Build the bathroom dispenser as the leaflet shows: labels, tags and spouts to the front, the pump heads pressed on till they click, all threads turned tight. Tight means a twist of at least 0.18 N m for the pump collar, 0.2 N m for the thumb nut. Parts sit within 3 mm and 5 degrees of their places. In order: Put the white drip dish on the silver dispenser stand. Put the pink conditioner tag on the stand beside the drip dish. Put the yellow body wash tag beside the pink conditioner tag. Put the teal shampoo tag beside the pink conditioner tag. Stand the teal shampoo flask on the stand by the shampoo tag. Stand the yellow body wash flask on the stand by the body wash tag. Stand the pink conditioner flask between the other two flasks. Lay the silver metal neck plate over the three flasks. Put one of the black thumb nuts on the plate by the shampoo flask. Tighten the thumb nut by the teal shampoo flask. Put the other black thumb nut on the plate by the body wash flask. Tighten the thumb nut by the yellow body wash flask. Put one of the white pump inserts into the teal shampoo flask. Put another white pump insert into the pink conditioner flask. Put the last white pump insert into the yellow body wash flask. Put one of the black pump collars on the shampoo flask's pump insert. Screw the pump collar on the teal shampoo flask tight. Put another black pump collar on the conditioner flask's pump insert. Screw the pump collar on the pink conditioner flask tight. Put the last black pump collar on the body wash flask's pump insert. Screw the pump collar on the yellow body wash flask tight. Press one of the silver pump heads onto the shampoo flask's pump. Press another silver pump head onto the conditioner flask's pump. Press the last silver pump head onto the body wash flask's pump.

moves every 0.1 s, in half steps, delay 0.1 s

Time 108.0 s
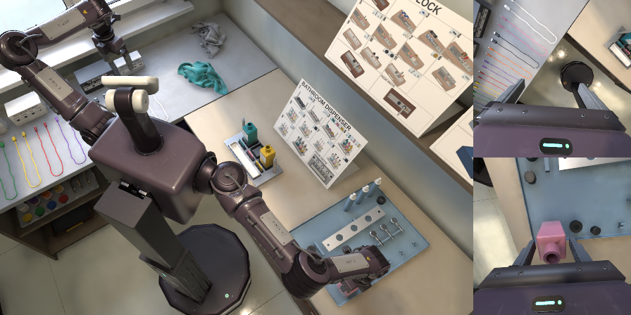C559 R584826310500600500587500550068e528710294 L369730501500600500590500456110e338651432

R498498500500500500460
hold
hold
R498500498500500500460
R498500498500500500490
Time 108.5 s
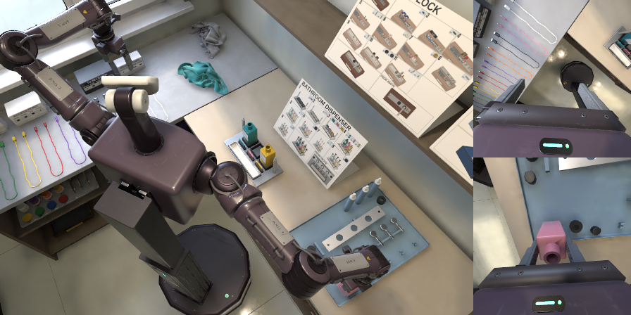C559 R584826310500600500587500550051e528710294 L369730501500600500590500456110e338651432

R498500500500500500490
R498500500500500500490
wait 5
R498482500
R495464505500494500500
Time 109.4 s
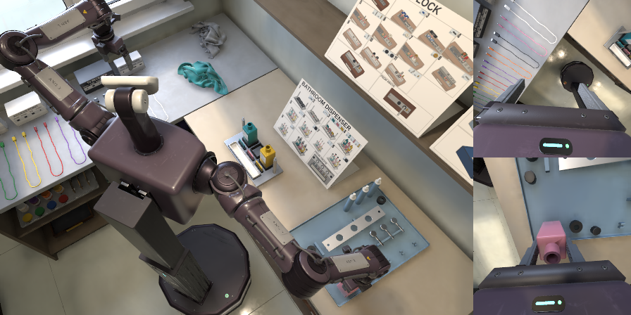C559 R584826310500600500587500550051e528709294 L369730501500600500590500456110e338651433

R478454536500470500500
R457452572500442500500
R446456594500424498500e491474494
R441464606500416500500e503482503
